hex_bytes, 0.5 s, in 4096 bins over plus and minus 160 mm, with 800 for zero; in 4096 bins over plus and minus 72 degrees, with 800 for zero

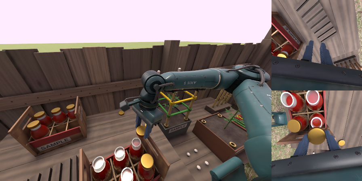R 26 323 238, -12 99 -8, -57 0 82, 45. L -430 284 128, 0 100 0, -34 0 -94, 20. Base. Camera 565, 0 50 87, 100 0 0

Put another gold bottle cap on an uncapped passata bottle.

8AE815A427F87F47FAAEC800800800800800800D25800800800
